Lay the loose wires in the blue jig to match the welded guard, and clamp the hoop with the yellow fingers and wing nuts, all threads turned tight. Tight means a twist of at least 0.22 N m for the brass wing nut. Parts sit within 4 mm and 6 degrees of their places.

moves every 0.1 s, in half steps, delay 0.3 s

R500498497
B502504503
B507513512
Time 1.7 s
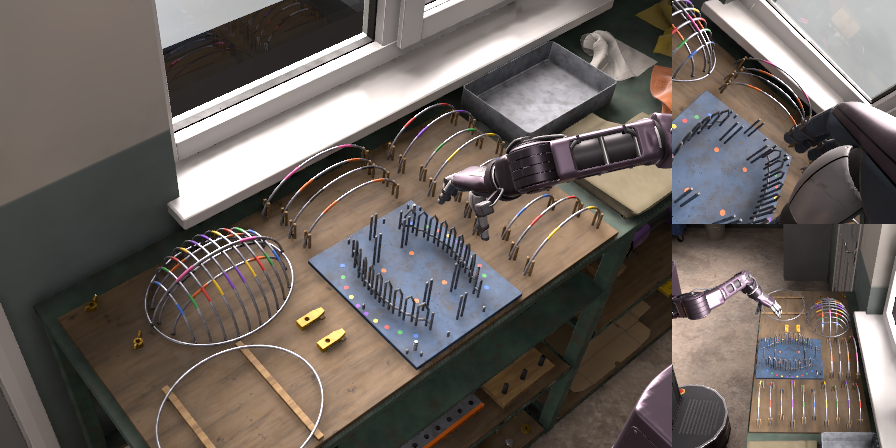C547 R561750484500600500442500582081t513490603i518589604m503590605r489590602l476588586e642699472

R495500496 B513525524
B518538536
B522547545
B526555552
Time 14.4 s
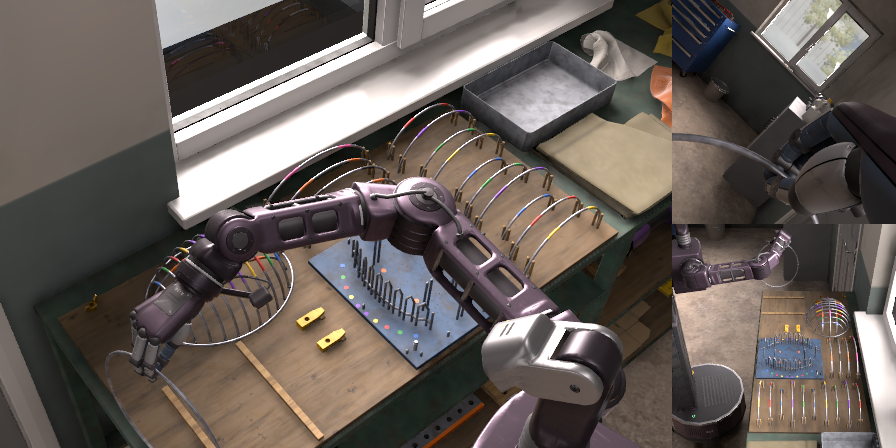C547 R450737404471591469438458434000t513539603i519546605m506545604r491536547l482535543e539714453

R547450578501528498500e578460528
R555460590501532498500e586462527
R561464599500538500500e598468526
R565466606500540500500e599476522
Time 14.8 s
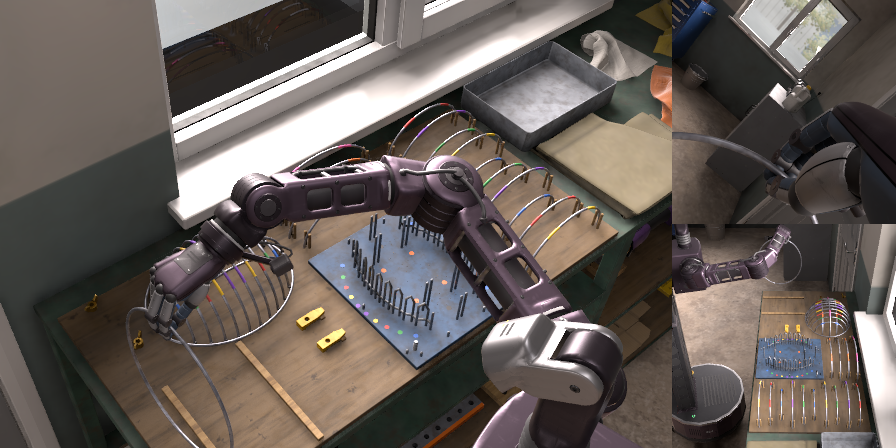C547 R457726415467590473430457443000t513539603i519546605m506545604r491536547l482535543e551707458

R571470615501544498500e603482517
R576480622501546498500e602490512
R577490626501548498500e597500508
R578494629501550498500e593506504
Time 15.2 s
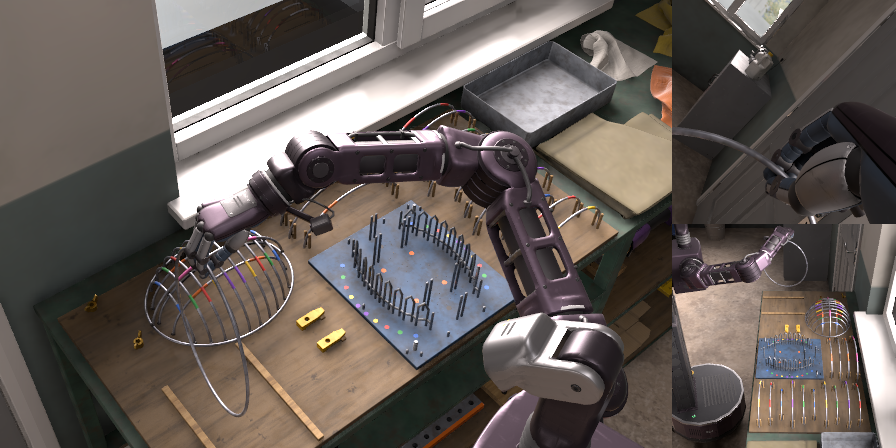C547 R469719436461590483417457464000t513539603i519546605m506545604r491536547l482535543e571702463

R578496632503550500500e584510502
R578498632503550500500e574514499
R576502631501550498500e562516497
R576504631501550498500e552518496
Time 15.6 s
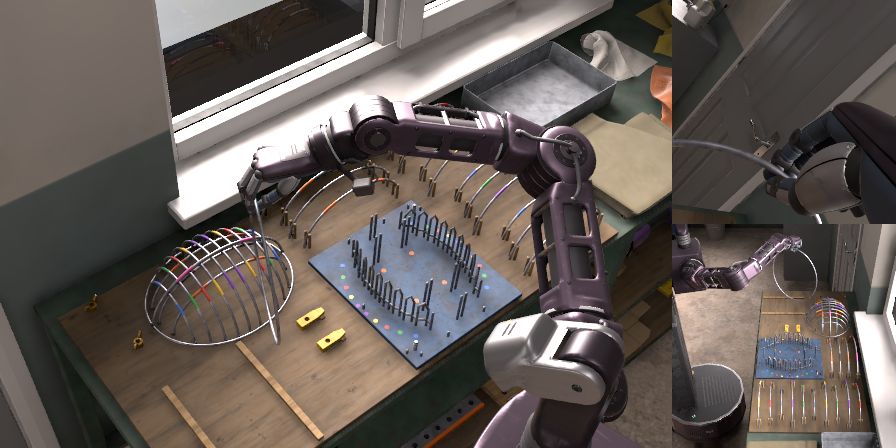C547 R484717463458591497410458493000t513539603i519546605m506545604r491536547l482535543e590703464

R571504624501548498500e538516498
R567506617503544500500e531514497
R560506607503542500500
R555506600501538498500
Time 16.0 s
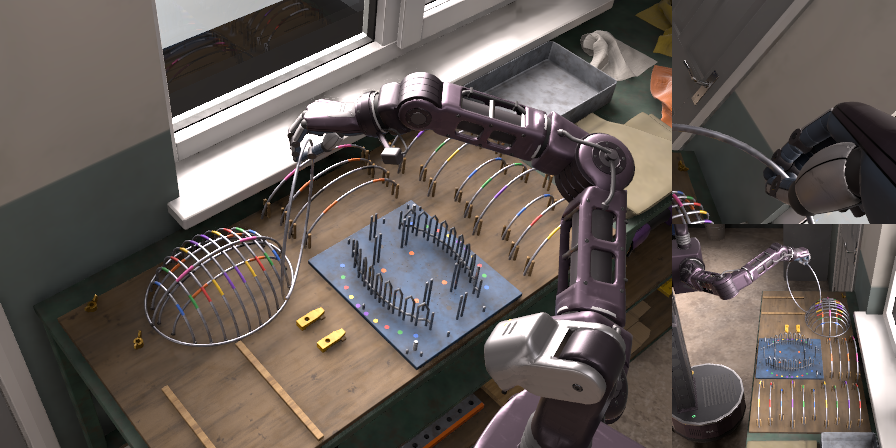C547 R500718490459591511412458524000t513539603i519546605m506545604r491536547l482535543e601706463

R551508589501534498500
R546512579501530498500
R536512563503526500500
R527508549503520500500
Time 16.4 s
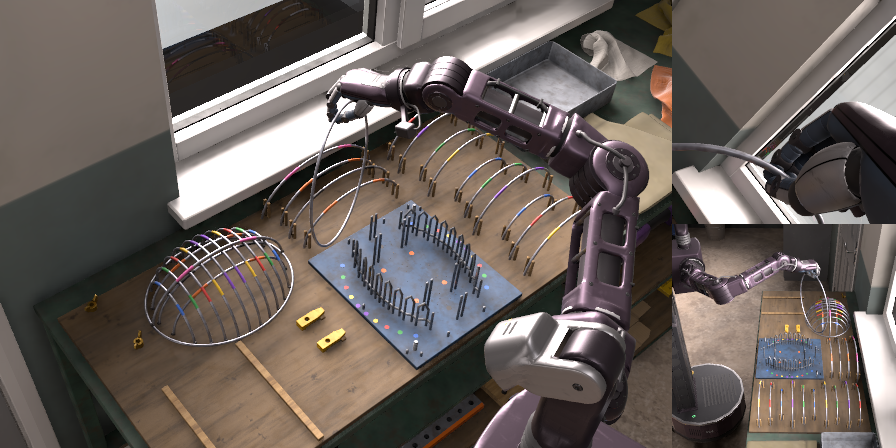C547 R512719512464591522422458547000t513539603i519546605m506545604r491536547l482535543e604708463

R520504535501514498500
R515504526501512498500e494492501
R510504519501510498500
R507502511
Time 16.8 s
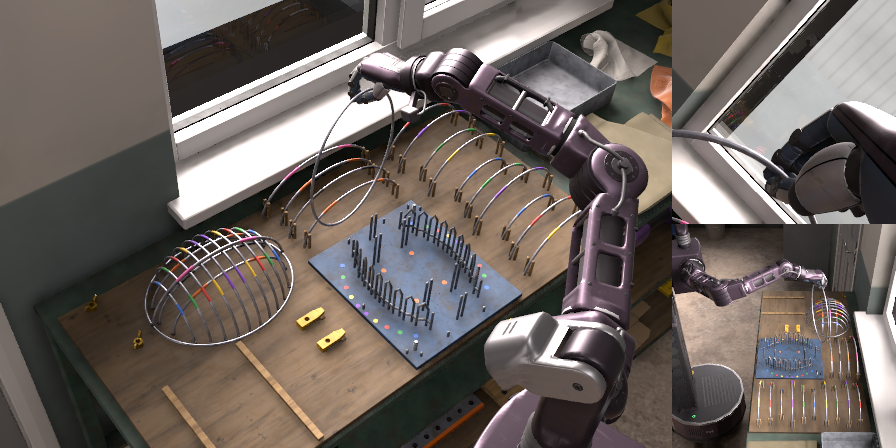C547 R519722525468591528431458558000t513539603i519546605m506545604r491536547l482535543e603710463

R505502504
hold
hold
hold
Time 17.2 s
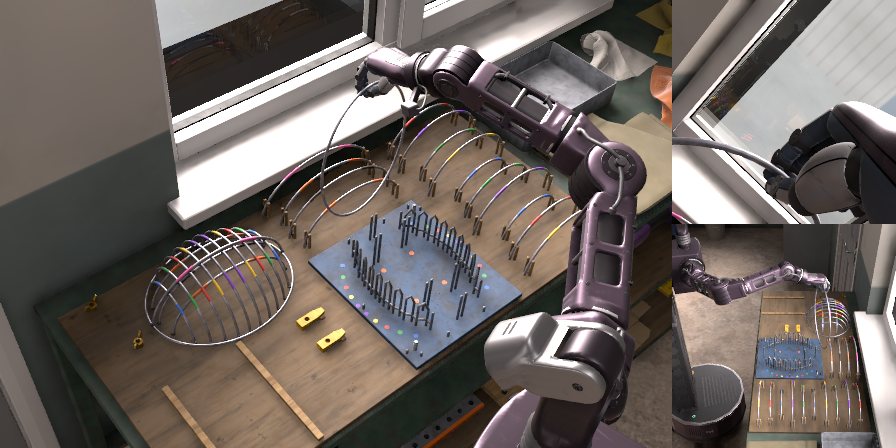C547 R522723529470591530434458562000t513539603i519546605m506545604r491536547l482535543e603709463

hold
hold
R498498496
hold
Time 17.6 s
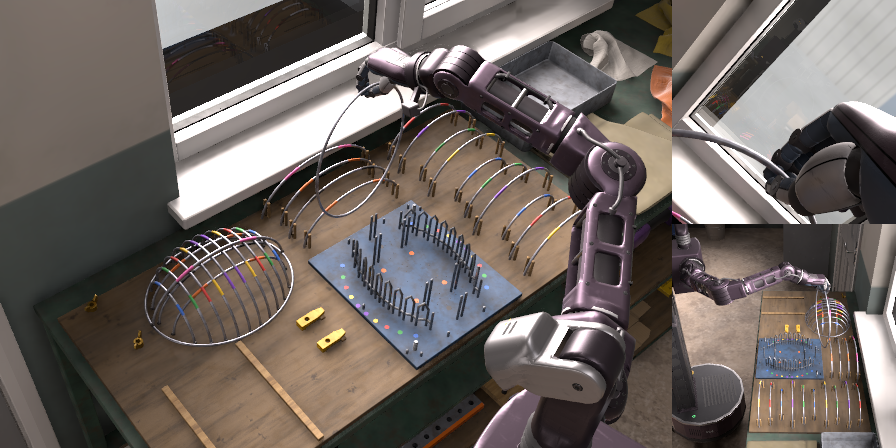C547 R522723529470591530434458562000t513539603i519546605m506545604r491536547l482535543e603709463

hold
hold
R501514496
R501532496
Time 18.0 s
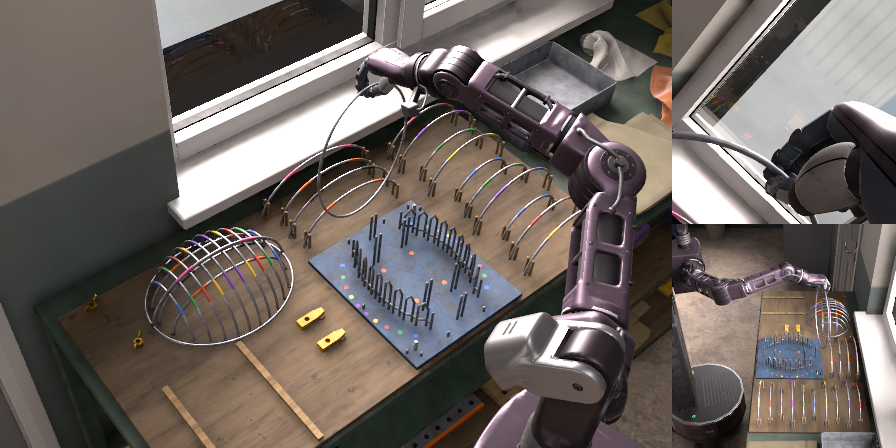C547 R522723529470591530434458562000t513539603i519546605m506545604r491536547l482535543e603709463

R501542496
R501538493
R500530490
R502524488
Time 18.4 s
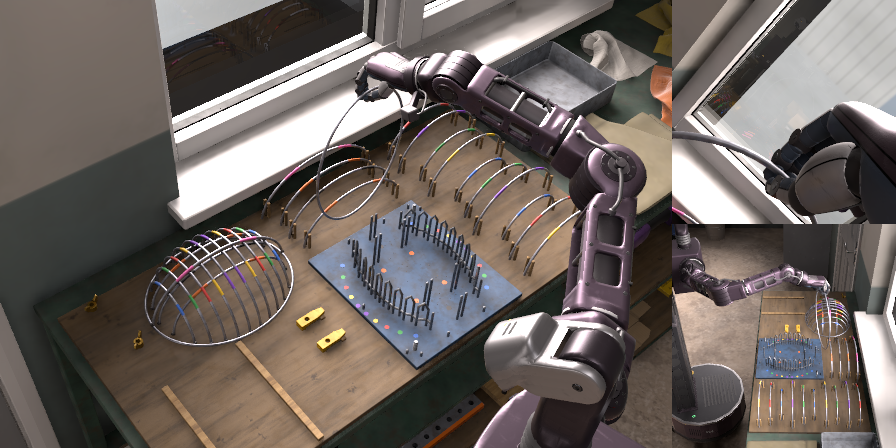C547 R522727529470591530434458562000t513539603i519546605m506545604r491536547l482535543e604711464

R502520488499498502500
R502520488
R500518490
R502520491
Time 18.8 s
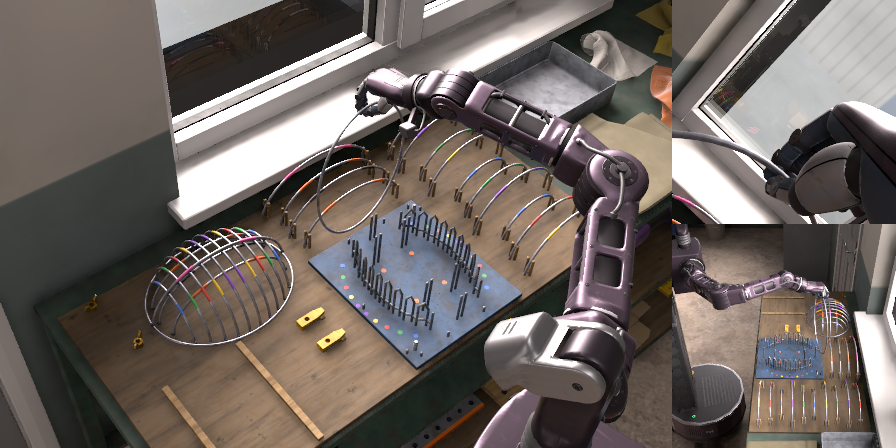C547 R522734528470591530433458562000t513539603i519546605m506545604r491536547l482535543e606714464

R502520491500498500500
R502520491
R501518493
R501518496
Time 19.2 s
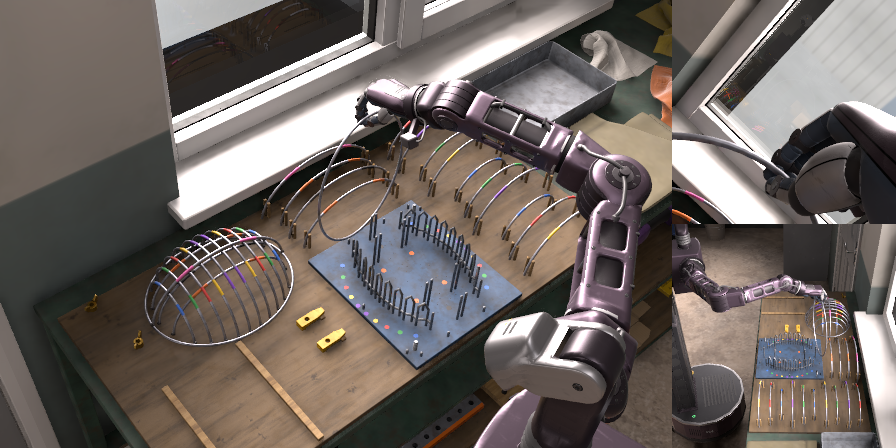C547 R522738526469591529433458561000t513539603i519546605m506545604r491536547l482535543e608716463

R500516497
R502514494
R514508483499504502500
R531504469496506502500
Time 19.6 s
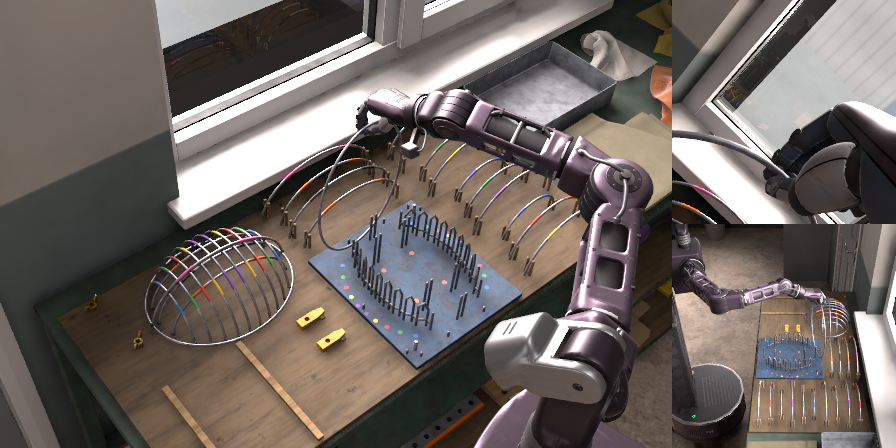C547 R522742526469591529433458561000t513539603i519546605m506545604r491536547l482535543e608717464

R554506451492510504500
R569512438489512504500
R580522428488514505500
R584530427486516507500
